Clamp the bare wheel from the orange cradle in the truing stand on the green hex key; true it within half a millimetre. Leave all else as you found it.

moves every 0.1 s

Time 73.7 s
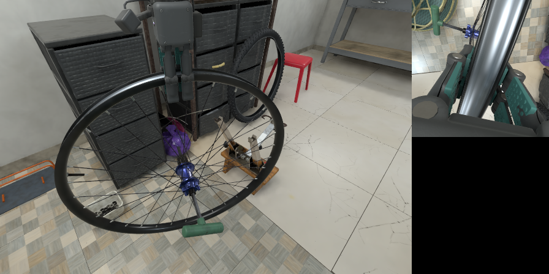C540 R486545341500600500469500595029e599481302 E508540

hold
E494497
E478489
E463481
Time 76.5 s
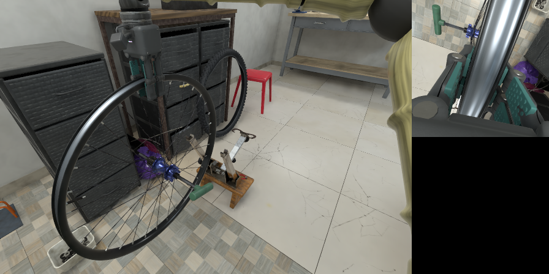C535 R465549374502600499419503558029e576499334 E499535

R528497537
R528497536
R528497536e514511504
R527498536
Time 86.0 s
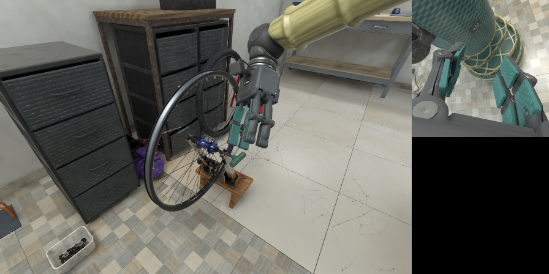C535 R521559332477565427463563568052e597467287 E498535

E439499
E409499
E394499
E398499
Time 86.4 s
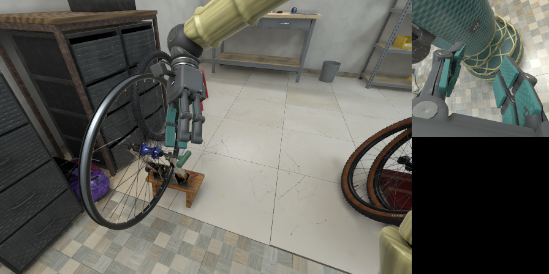C535 R482559332504565424441563550052e570467318 E477535

E423499
hold
hold
hold
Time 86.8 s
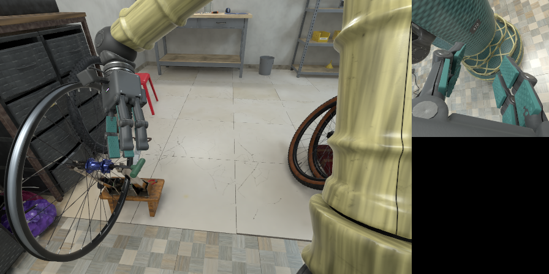C535 R461559326520565426432563537052e550467330 E465535

hold
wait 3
B501500498
B503500491
B505500480
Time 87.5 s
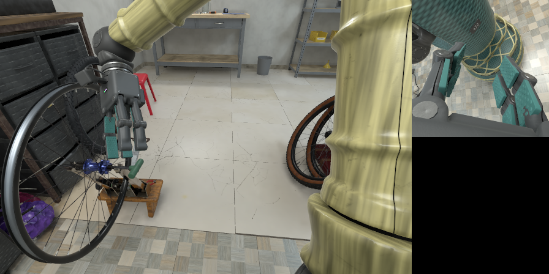C535 R460559326520565426432563537052e549467330 E465535

B507500467
R501500500 B510500456
R501500500 B513499447
R501500500500501500500 B515499437
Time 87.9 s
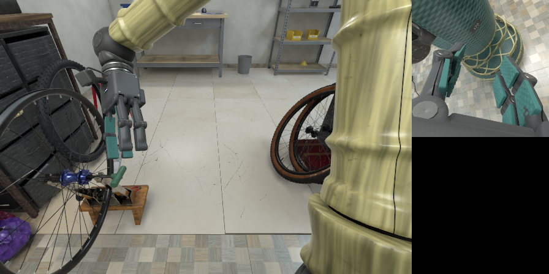C535 R461560326520565426432563537052e550467330 E465535

R501499500 B516499428
B518499422
B519498417
R500500500 B520498412
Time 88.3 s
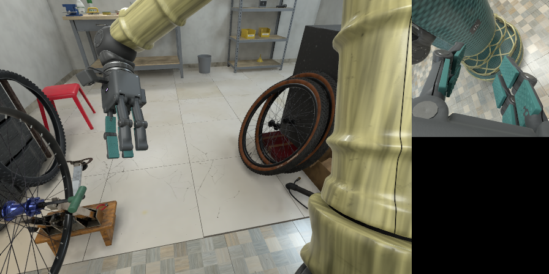C535 R461559326520565426432563537052e550467330 E465535

B521498411
B521498412
B520498412
B519498416
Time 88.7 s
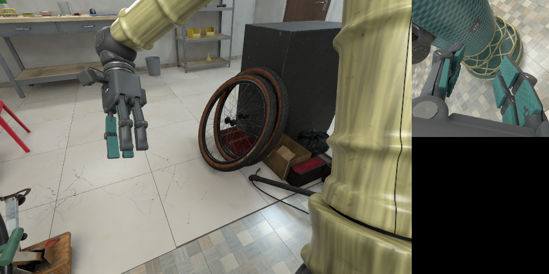C535 R461559326520565426432563537052e550467330 E465535

B518498423
B517498429
B515498438
B513498448
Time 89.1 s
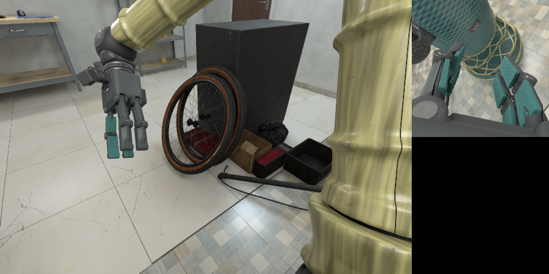C535 R461559326520565426432563537052e552467330 E465535

R499500499 B511499459
B508499470
B505499481
R499499499
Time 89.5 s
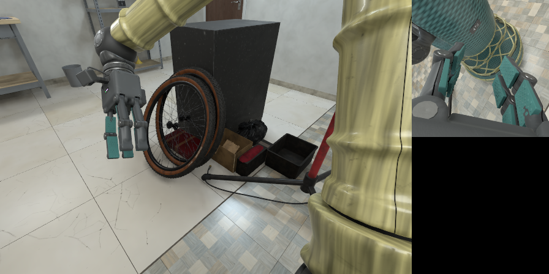C535 R461559326519565426432563537052e550467330 E465535

R498500499500499500500 B502499500
B505499502
B508499502
B512499502
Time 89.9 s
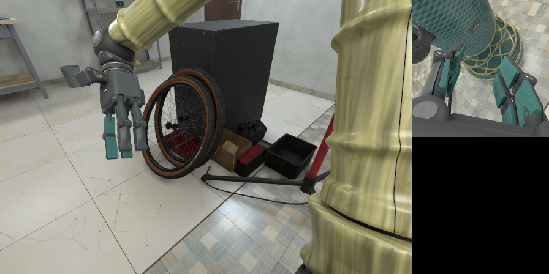C535 R460560326520565426432563537052e549467330 E465535

B516499501
B519499501
B522499502
B526499503
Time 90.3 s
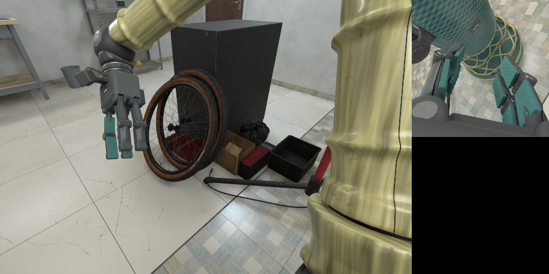C535 R460559326520565426432563537052e549467330 E465535

B529499504
B533499504
B536499505
B539500505
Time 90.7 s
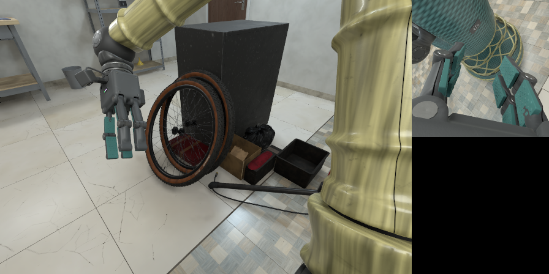C535 R460559326520565426432563537052e549467330 E465535

B542500505
B545500503
B548500503
B550500504
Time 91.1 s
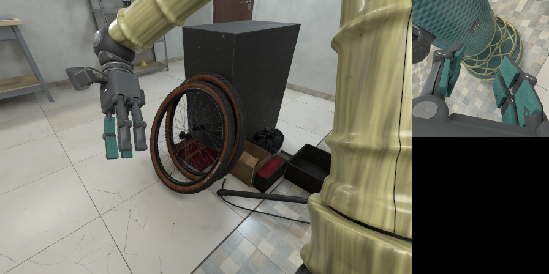C535 R460559326520565426432563537052e549467330 E465535

B553500504
B556500505
B558500505
B561500505
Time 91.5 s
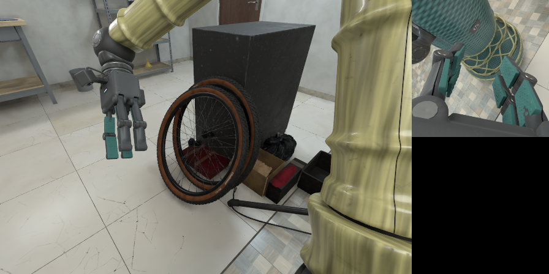C535 R460559326520565426432563537052e549467330 E465535

B563500505
B565500505
B567500505
B568500505
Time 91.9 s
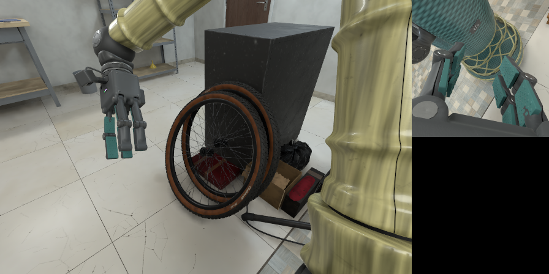C535 R460559326520565426432563537052e549467330 E465535

B570500506
B572501506
B573501506
B574500504
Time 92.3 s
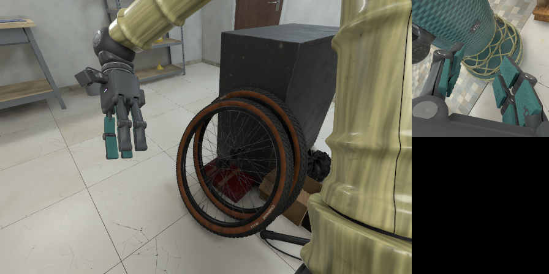C535 R461560326520565426432563537052e549467330 E465535

B575500504
B576501506
B577501506
B577500503
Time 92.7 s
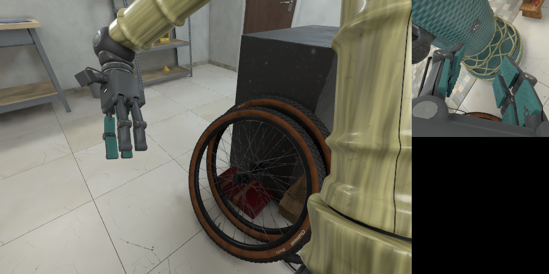C535 R461560326520565426432563537052e550467330 E465535

B578500503
B578501505
B578501506
B578500504
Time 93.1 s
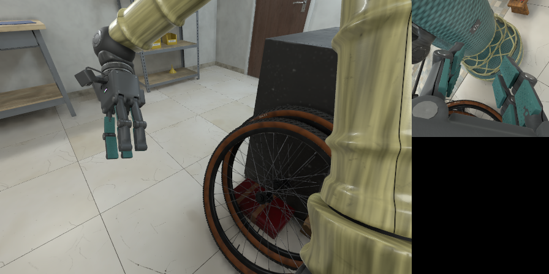C535 R461559326520565426432563537052e550467330 E465535

B577500503
B576500505
B576501505
B576501505
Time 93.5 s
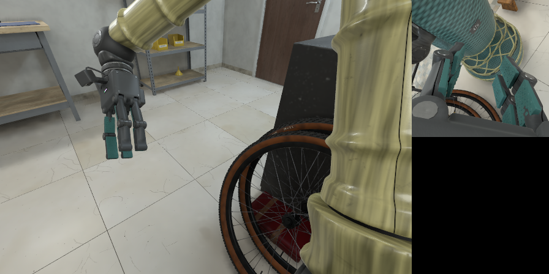C535 R460559326520565426432563537052e549467330 E465535

B575500503
B573500503
B571500505
B571501505
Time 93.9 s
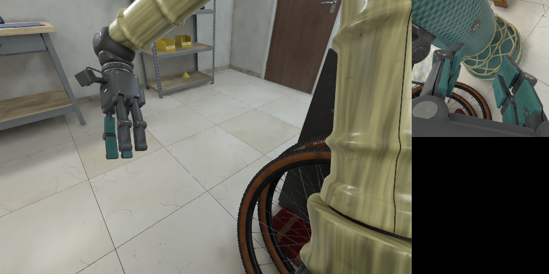C535 R460559326520565426432563537052e549467330 E465535

B569500504
B567500503
B565500504
B563500504
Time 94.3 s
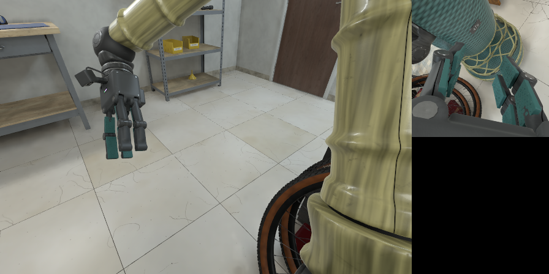C535 R460559326520565426432563537052e549467330 E465535

B562500504
B559500504
B557500504
B554500504
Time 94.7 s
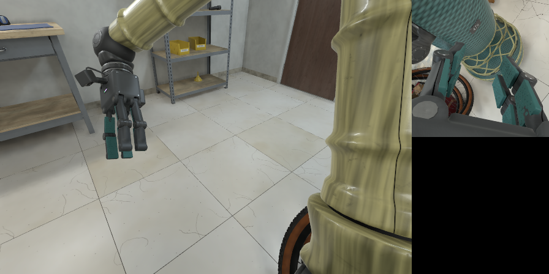C535 R461560326520565426432563537052e549467330 E465535

B551500504
B548500503
B546500503
B543500503
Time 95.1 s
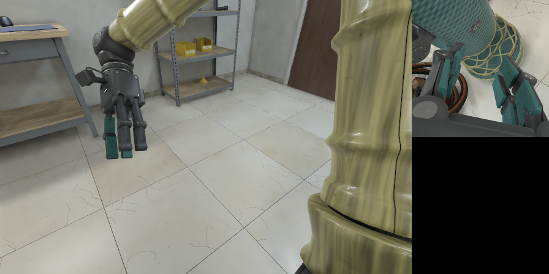C535 R460559326520565426432563537052e549467330 E465535

B539500503
B536500502
B533500502
B530500502
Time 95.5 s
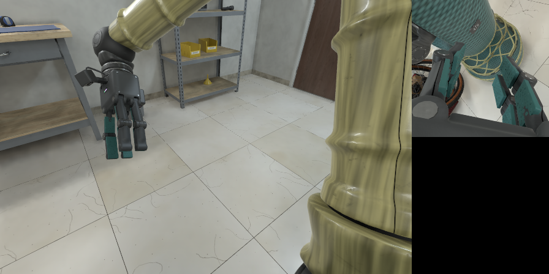C535 R461560326520565426432563537052e549467330 E465535

B527500502
B524500501
B520500501
B516500501
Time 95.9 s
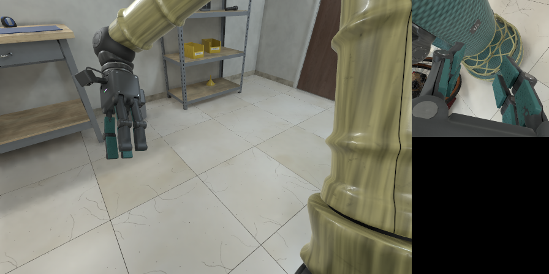C535 R461559326520565426432563537052e549467331 E465535

B513500500
B510500500
B506500500
hold
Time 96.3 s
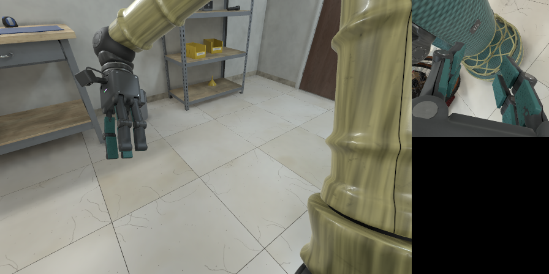C535 R461560326520565426432563537052e549467330 E465535

B501500502
B503500508
B505500516
B507500524
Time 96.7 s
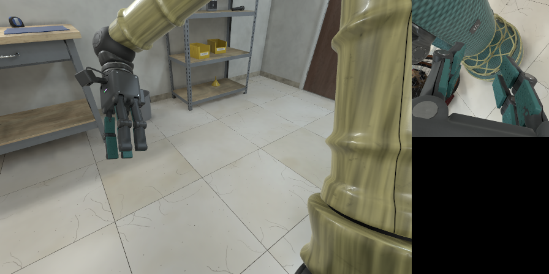C535 R461559326520565426432563537052e549467330 E465535

B510501531
R499500500 B512501538
B514501543
B515501549
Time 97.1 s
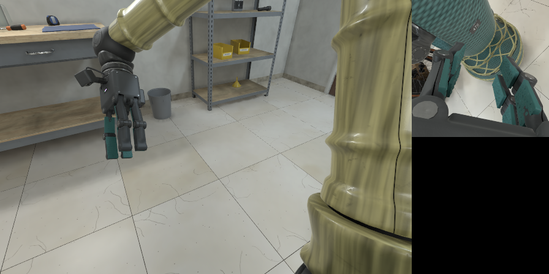C535 R460559326520565426432563537052e549467330 E465535

R499500500 B517501555
B519501560
B521502566
R499500500 B522502570
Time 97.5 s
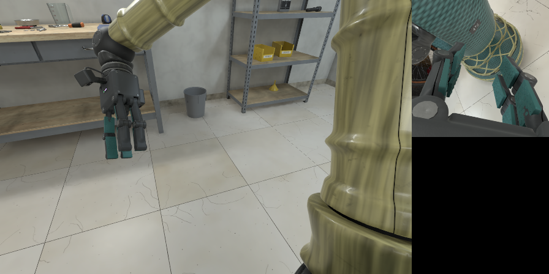C535 R460559326520565426432563537052e549467330 E465535

B524502572
B525502575
B525502579
R499500499 B526502581
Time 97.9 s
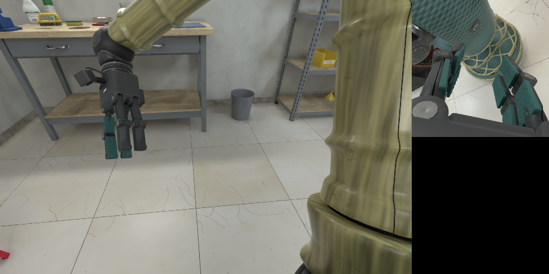C535 R460559326520565426432563537052e549467330 E465535

B526502582
B527503584
B527503585
B527503584
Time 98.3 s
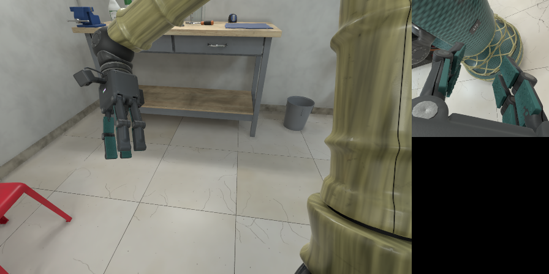C535 R460559326520565426432563537052e549467330 E465535

B527503583
B526502581
B525502578
B525502579
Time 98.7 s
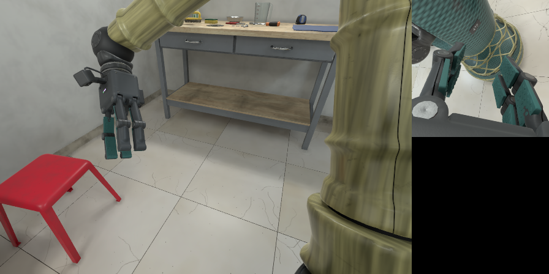C535 R460559326520565426432563537052e549467330 E465535

B524502577
B523502572
R501499499 B522502568
B520502563
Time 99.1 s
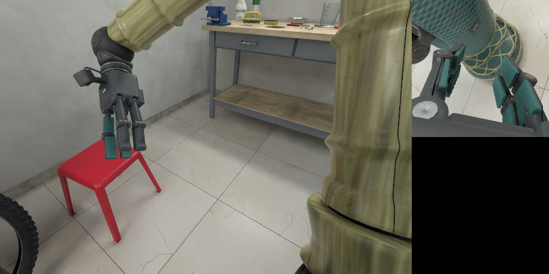C535 R460559326520565426432563537052e549467330 E465535

B518502558
B517502553
B515502548
B513502541
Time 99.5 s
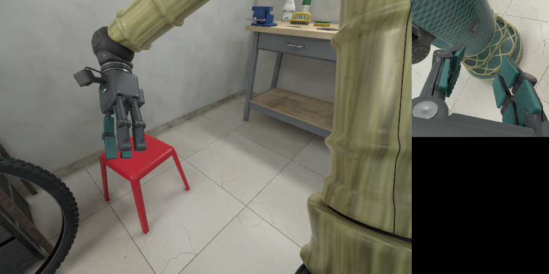C535 R460560326520565426432563537052e549467330 E465535

B511501536
R500500500 B509501529
B507501523
B504501516
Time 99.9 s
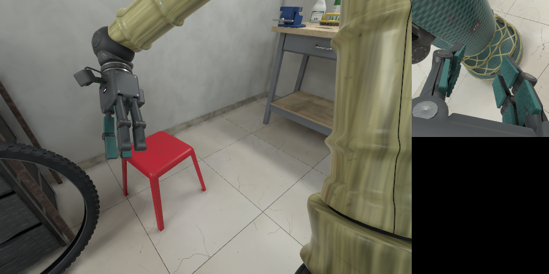C535 R460559326520565426432563537052e549467330 E465535

R501500500 B502501509
B501501506
B502501508
B504501514
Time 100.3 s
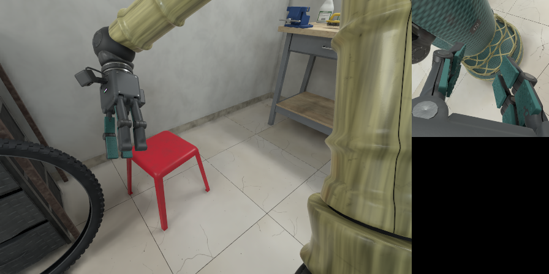C535 R460559326520565426432563537052e549468330 E465535

B507501520
B509501525
B511501531
B514502536
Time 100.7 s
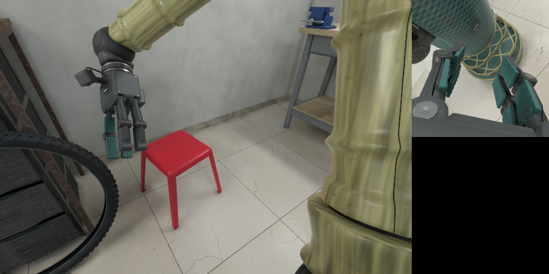C535 R460559326520565426432563537052e549468330 E465535

B516502542
B518502545
R500499499 B519502551
B521502555
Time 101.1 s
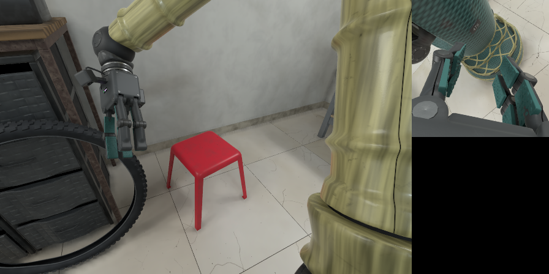C535 R460559326520565426432563537052e549467330 E465535

B523502559
B525502564
B526502566
R499500499 B527502569
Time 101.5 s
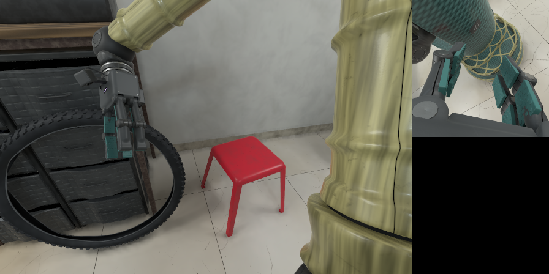C535 R460559326520565426432563537052e549467330 E465535

B528502571
B528502574
B529503576
B529503578
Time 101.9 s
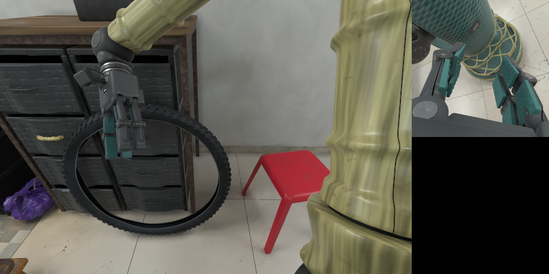C535 R460559326520565426432563537052e549468330 E465535

B529502577
B529502577
B529502578
B529502578
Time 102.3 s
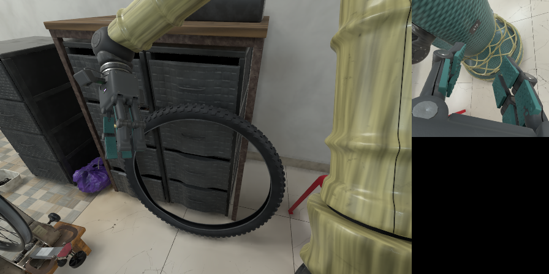C535 R460560326520565426432563537052e549467330 E465535

B529502577
B528502575
B527502573
B525502569
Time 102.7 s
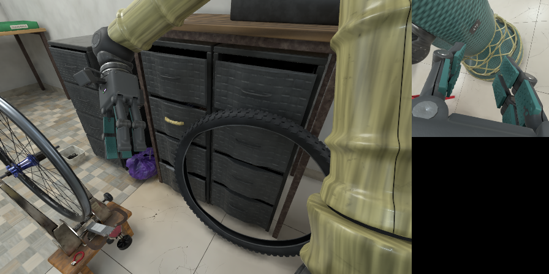C535 R460560326520565426432563537052e549467330 E465535

B524502566
B523502562
B522502558
B520501553
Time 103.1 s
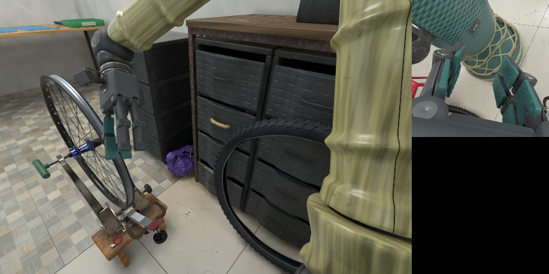C535 R460560326520565426432563537052e549467330 E465535

B518501548
R501499500 B516501544
B514501539
B512501533
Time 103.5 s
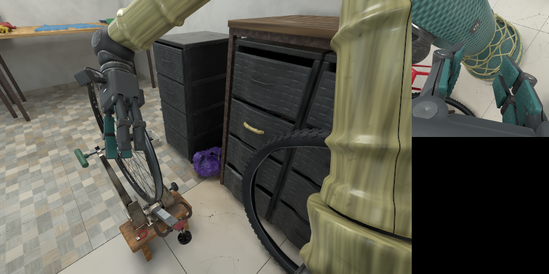C535 R460559326520565426432563537052e549467330 E465535

B509501527
B507501521
B505501516
R501500500 B502501509
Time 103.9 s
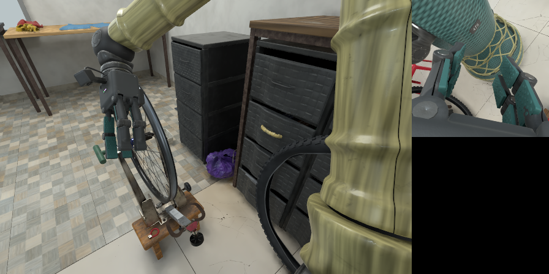C535 R460559326520565426432563537052e549467330 E465535

hold
hold
hold
hold
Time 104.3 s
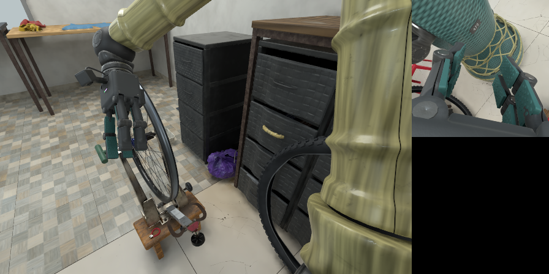C535 R461559326520565426432563537052e550468330 E465535

hold
hold
B500500500 E507503
E523512
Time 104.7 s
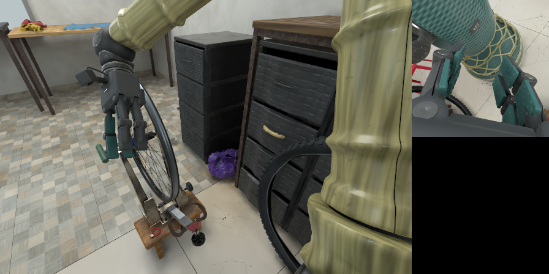C535 R461559326520565426432563537052e550467330 E465535

E539520
E540520
hold
hold
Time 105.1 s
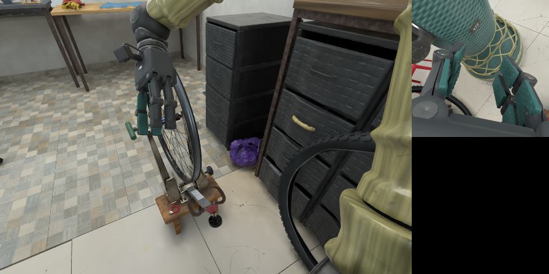C539 R476558332509565424438563547052e565466322 E474539

hold
hold
hold
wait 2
R500500500500500500462
